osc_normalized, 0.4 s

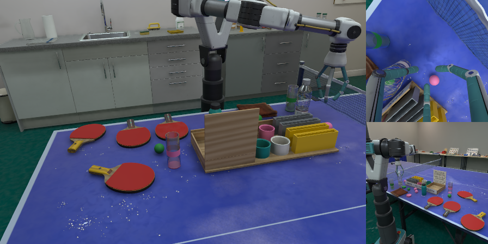R 588 180 124, -1 0 -100, 100 -9 -1, 46, tips 0 -29 199, 26 15 199, -25 14 200. Base. Camera 1212 -918 576, -78 45 -44, 52 85 -4

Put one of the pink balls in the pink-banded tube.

[0.225, -0.220, -0.268, -0.002, 0.003, -0.177, 0.47, 0.000, 0.000, 0.000, 0.000, 0.000, 0.000, 0.000, 0.000, 0.000, 0.000, 0.000, 0.000]
